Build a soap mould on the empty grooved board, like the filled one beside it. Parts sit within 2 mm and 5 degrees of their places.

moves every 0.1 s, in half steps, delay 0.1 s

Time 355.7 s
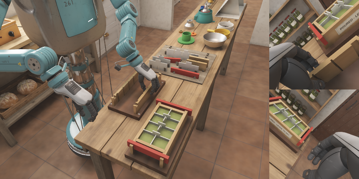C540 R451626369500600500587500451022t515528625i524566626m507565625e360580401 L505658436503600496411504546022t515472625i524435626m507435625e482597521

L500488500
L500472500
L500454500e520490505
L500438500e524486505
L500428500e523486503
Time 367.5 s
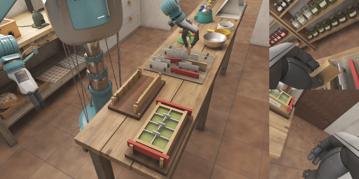C540 R404626386500600500558500419022t515528625i524566626m507565625e335580453 L559631491500600500400500506007t515465625i525443626m506441625e544582565

L450496479500538500500
L450498479500538500500
L449498477500538500500
L449498477500538502500
L449500477499538502500
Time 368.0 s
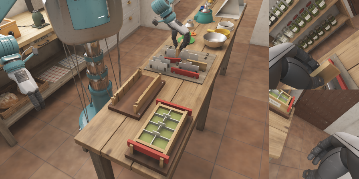C540 R404626386500600500558500419022t515528625i524566626m507565625e335580453 L546630485501600500409501541008t516465625i525443626m506442625e544582566

L447500478498540500500
L448500480500540500500i498507498
L450502479500538500500
L452502479500538500500
L450502479500540500500
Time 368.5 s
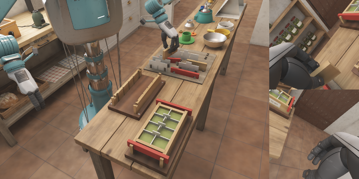C540 R404626386500600500558500419022t515528625i524566626m507565625e335580453 L532630479501600500429500570008t516465625i524443626m506442625e544583565

L452504479500538502500
L452506481500538502500
L456506480498538500500
L456506482498538500500
L459506483500538500500
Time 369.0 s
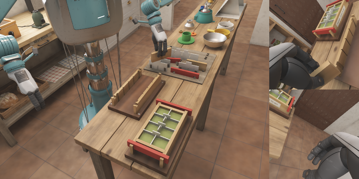C540 R404626386500600500558500419022t515528625i524566626m507565625e335580453 L519632474501600500458501591008t516465625i524443626m506442625e543584562

L461506483500540500500
L463508482500540500500
L464510486500538502500
L468510487500538502500
L470510489500538500500
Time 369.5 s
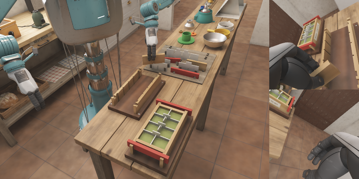C540 R404626386500600500558500419022t515528625i524566626m507565625e335580453 L509634470500600500493500600008t516465625i524443626m506442625e543584558

L475510490500538500500
L477512491500540500500
L482512492500540500500
L486512493500538500500
L490512494500534500500
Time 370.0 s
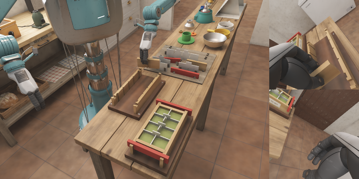C540 R404626386500600500558500419022t515528625i524566626m507565625e335580453 L503637467501600500529500596008t516465625i524443626m506442625e544582554

L493510496500530502500
L496508499500522502500
L500506500498516500500t501489497i498508497m500503499
L500512500500510500500
L500518500e501498494
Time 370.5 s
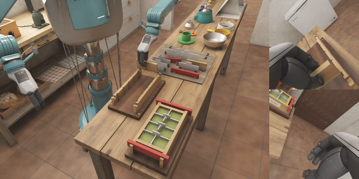C540 R404626386500600500558500419022t515528625i524566626m507565625e335580453 L502639466500600499549501587007t515465625i524443626m507442625e545581551

L500518500
L502514500
L500508502
hold
hold
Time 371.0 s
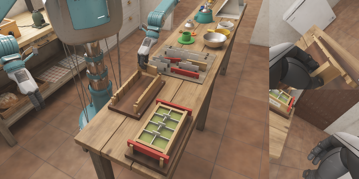C540 R404626386500600500558500419022t515528625i524566626m507565625e335580453 L502643467500600500549500587007t515465625i524444626m507441625e545581551

hold
L500500500498498499500
L500500500498494499500t503489497i498506498
L500502500496490501500
L500504500494488501500
L500504500494490501500
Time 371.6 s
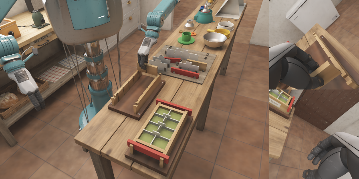C540 R404626386500600500558500419022t515528625i524566626m507565625e335580453 L502643466500600498545502589008t515465625i523443626m507441625e544582552

L500504500496494501500
L500504500
L500504500
L498506500
L498508500
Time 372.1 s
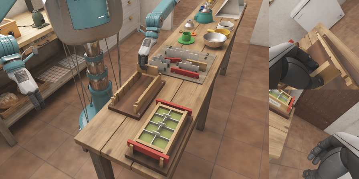C540 R404626386500600500558500419022t515528625i524566626m507565625e335580453 L502644466500600495541505591008t515465625i523443626m507441625e544583554

L500508500
L500508500
L500506500
hold
hold
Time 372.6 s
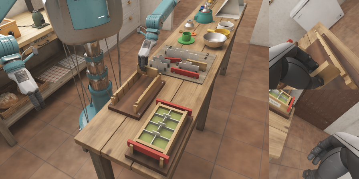C540 R404626386500600500558500419022t515528625i524566626m507565625e335580453 L502646466500600495541504591008t515465625i523443626m507441626e543584554

hold
L500506500500498498500
L500514500
L498520500498500499500
L498524500497502497500
L499526502497500497500
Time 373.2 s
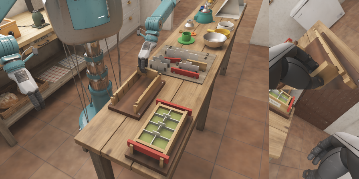C540 R404626386500600500558500419022t515528625i524566626m507565625e335580453 L502649466501600494541505591008t515465625i523443626m507441626e542585554

L499524502497500497500
L498522500
L500524500498500499500
L500520500498500499500
L498512500498500499500
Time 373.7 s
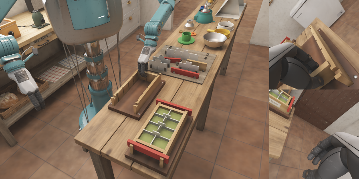C540 R404626385500600500558500419022t515528625i524566626m507565625e335580453 L502656467503600492541506591008t515465625i523443626m507441625e540588554

L498506500
L500502500
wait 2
Lt502494498i500503499m500502499
Lt499500500i500501500m500501500
Lt500501500i500499500m500499500
Lt500502500i499498500m500498500
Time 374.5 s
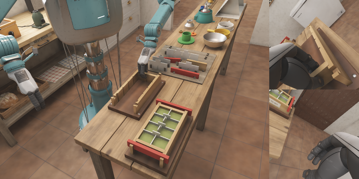C540 R404626386500600500558500419022t515528625i524566626m507565625e335580453 L502657466504600491541506591010t514466625i524443627m507441626e539589555

Lt501502500i499497500m500497500
Lt501503500i500497500m500497500
Lt500506500i500492500m500493500
Lt500504499i501494499m500496499
Lm500498500
hold
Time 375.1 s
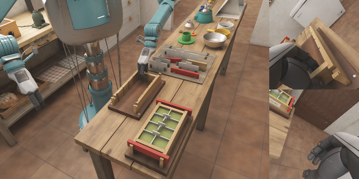C540 R404626386500600500558500419022t515528625i524566626m507565625e335580453 L502657467504600491541506591022t515472625i523436626m507434625e539589555

hold
hold
L500494500
L500482500
L500464500
L500448500
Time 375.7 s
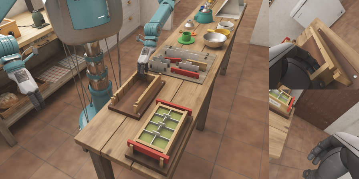C540 R404626386500600500558500419022t515528625i524566626m507565625e335580453 L502655467504600491541507591022t515472624i524434625m507435626e540588555

L502436500
L500426500
L498430500
L500444500
L500464500
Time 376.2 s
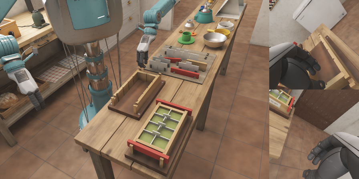C540 R404626386500600500558500419022t515528625i524566626m507565625e335580453 L501639467504600491541507591022t515472624i524434625m507435626e544583556

L500484500
hold
hold
B500500501
B500499510
B500499526
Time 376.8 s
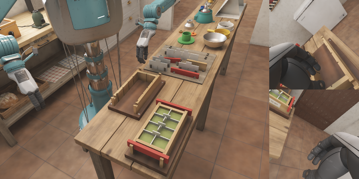C540 R404626386500600500558500419022t515528625i524566626m507565625e335580453 L502634467504600491541506591022t515472624i524434625m507435626e545581555

B500499544
B501499556
B501499562
B500499561
B500499553
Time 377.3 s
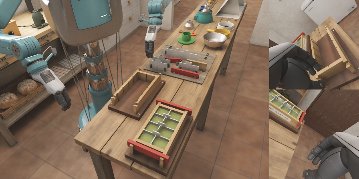C540 R430626384500600500571500430022t515528625i524566626m507565625e351580439 L513634481505600492525506597022t515472624i524434625m507435626e541581575

B500499540
B500499523
hold
hold
hold
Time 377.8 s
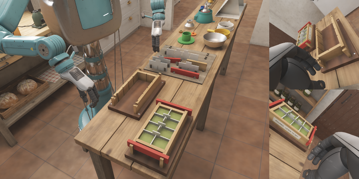C540 R450626386500600500579500439022t515528625i524566626m507565625e364580430 L519634492506600493513507599022t515472624i524434625m507435626e535581590

hold
hold
hold
R500498500e500504498 L500498500e502504500
Re499510494 Le506510501
R500498500e498514492 Le508514500
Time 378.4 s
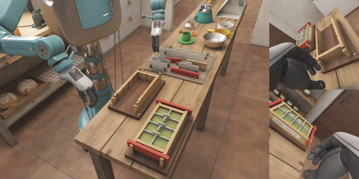C540 R449626386500600500579500439022t515528625i524566626m507565625e363581430 L519634492506600493513506599022t515472624i524434625m507435626e535581590

Re498518492 L500498500e510518500
Re498522490 Le510522500
Re497524488 Le512526499
Re499524488 Le514526497
Re499526488 Le514526497
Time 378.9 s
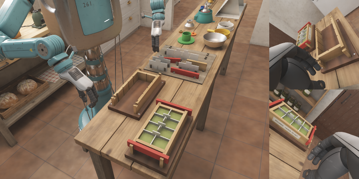C540 R449626386500600500579500439022t515528625i524566626m507565625e363586428 L519634492506600493513507599022t515472624i524434625m507435626e538586590

Re499524488 Le513524495
R500500500e500522490 Le511522495
Re502518491 L500500500e509520496
R500502500e501514494 L500502500e507516496
Re501510496 Le505510497
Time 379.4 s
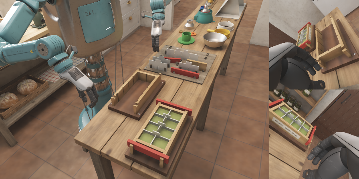C540 R449626386500600500579500439022t515528625i524566626m507565625e363592425 L519634492506600493513507599022t515472624i524434625m507435626e541593589

hold
hold
hold
hold
R492496485 L518504498500502500500
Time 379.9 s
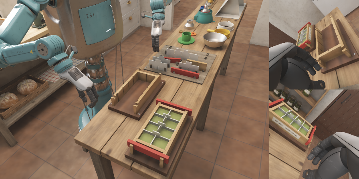C540 R449626386500600500579500439022t515528625i524566626m507565625e363593424 L519634492506600493513506599022t515472624i524434625m507435626e541594588

R482490467 L538504497500506502500
R474484451 L559506496502508501500
R470484445 L573506495502510501500
R472486453 L587508493502512501500
R479490466 L599510494502514501500
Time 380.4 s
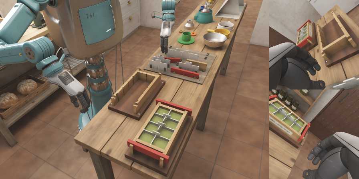C540 R443623376500600500579500439022t515528625i524566626m507565625e362590424 L532635491505600494520505598022t515472624i524434625m507435626e543591589

R489494482 L601512494502514501500
L601514494502514501500
L601516492502514501500
L601520492504516501500
L599524492504516501500
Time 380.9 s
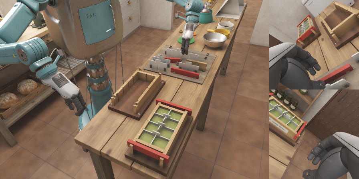C540 R441622372500600500579500439022t515528625i524566626m507565625e362589423 L559639489501600496532504595022t515472624i524434625m507435626e544590582

L593528494504518499500
L575532496504518499500
L555534497504516499500
L531530501504512499500
L515522501504508499500
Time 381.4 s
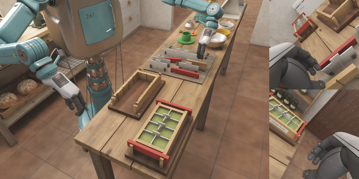C540 R442622372500600500579500439022t515528625i524566626m507565625e362589423 L578646488499600498547502588022t515472624i524434625m507435626e544590560

L506514501
hold
L500504502
hold
hold
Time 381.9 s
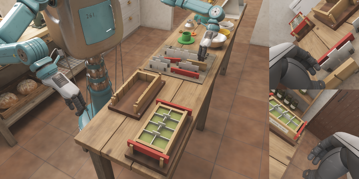C540 R442622372500600500579500439022t515528625i524566626m507565625e362589423 L579649488500600500549500587022t515472624i524434625m507435626e543589554

hold
L498504500
L496510501
L498520500
L500530500
L500538500
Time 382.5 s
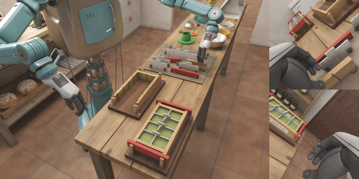C540 R442622373500600500579500439022t515528625i524566626m507565625e362589423 L579652488500600500549500587022t515472624i524434625m507435626e543590554

L500542500
L500534500
L500522500
L500510500
hold
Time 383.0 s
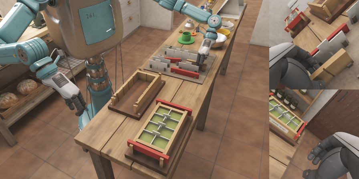C540 R442622372500600500579500439022t515528625i524566626m507565625e362589423 L579660489500600500549500587022t515472624i524434625m507435626e540592549

hold
Lt500498500i500503500m500504500
Lt500496500i500505500m500506500
Lt500496500i500505500
Lt500496500i500505500m500506500
Lt500496500i500505500m500506500
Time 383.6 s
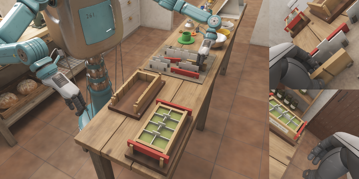C540 R441622372500600500579500439022t515528625i524566626m507565625e362589423 L579660489500600500549500587014t515469624i524439625m507440626e540592548

Li500505500m500506500
Lt500501500i500506500m499501499
Li500506500
Lt500497500i500501500m499503499
Lt501492498i499502498m500505498
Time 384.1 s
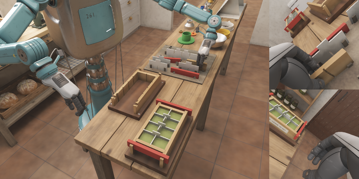C540 R441622372500600500579500439022t515528625i524566626m507565625e362589423 L579660488500600500549500587010t515469625i524445626m506444625e540592548

Lt501487497i499503498m500507498
Lt501489497m500506498
hold
L500494500
L500486500
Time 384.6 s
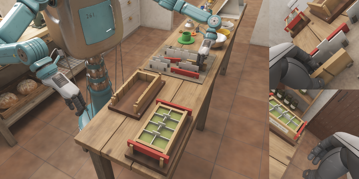C540 R441622372500600500579500439022t515528625i524566626m507565625e362589423 L579660488500600500549500587008t515467625i524444626m507445626e540592548

L500472500
L500460500
L500444502
L500432500
L500430500500502500500e517472527
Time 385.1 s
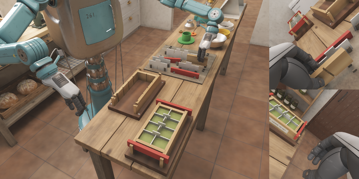C540 R442622372500600500579500439022t515528625i524566626m507565625e362589423 L579650489500600500549500587008t516467625i524444626m507445626e543591554

L497434497
L480444484
L458454469
L437466454
L424474442
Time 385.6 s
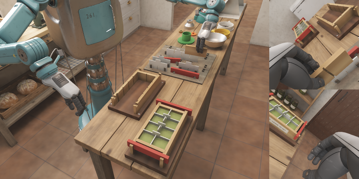C540 R442622373500600500579500439022t515528625i524566626m507565625e362589423 L573635484500600500549500587008t516467625i524444626m507445626e546586560

L416482436
L416488436
L416490436e491502471
L417492438
L417494438
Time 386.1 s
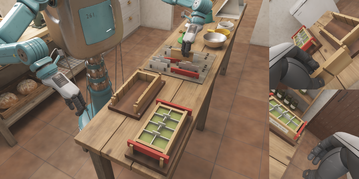C540 R442622372500600500579500439022t515528625i524566626m507565625e362589423 L551631467500600500549500587008t516467625i524444626m507445626e544587555

L415496436
L415496436m499506497
L416498436
L416502436
L416502436e469498442
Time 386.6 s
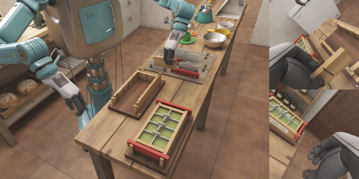C540 R442622373500600500579500439022t515528625i524566626m507565625e362589423 L529630451500600500549500587008t516467625i524444626m506445626e539589542

L416504436e467496440
L417504438e461496440
L415506438
L417510438
L417514438
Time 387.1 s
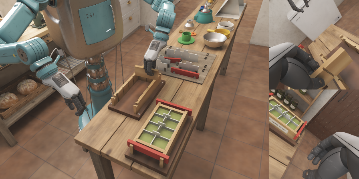C540 R442622372500600500579500439022t515528625i524566626m507565625e362589423 L506632434500600501549500587008t516467625i524444626m506445626e529588526

L419516437e438488439
L427520446e444476446
L440522457e452474456
L459524469e461484468
L477526481e471494480
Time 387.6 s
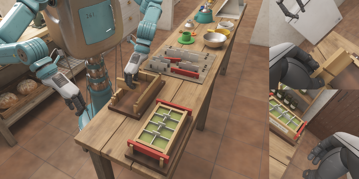C540 R441622372500600500579500439022t515528625i524566626m507565625e362589423 L487637420500600501550500587008t516467625i524444626m506445626e513584510

L489524490e481500490
L497520497
L500518500
L500512500
L500508500
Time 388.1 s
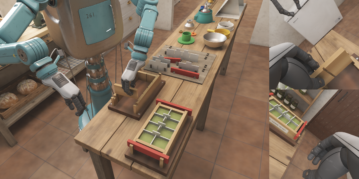C540 R442622372500600500579500439022t515528625i524566626m507565625e362589423 L485642418500600500549500587008t516467625i524444626m506445626e508584508

hold
hold
hold
L500500500500502500500t499491498m500507497
L500500500500504502500
L500502500501506504500e495494495
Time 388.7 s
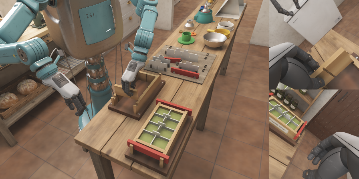C540 R442622373500600500579500439022t515528625i524566626m507565625e362589423 L486643418500600500550500586008t516468625i524444626m506446626e508585508

L500504498499508504500e495494495
hold
L500502500500502500500
L500502500
L500504500
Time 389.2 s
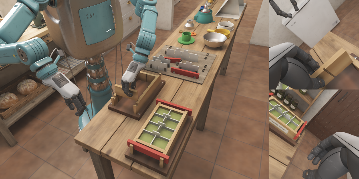C540 R442622373500600500579500439022t515528625i524566626m507565625e362589423 L485644418498600500554501584008t515468625i524445626m507446626e507584507

L500506500
L500508500
L500508500
L500508500
hold
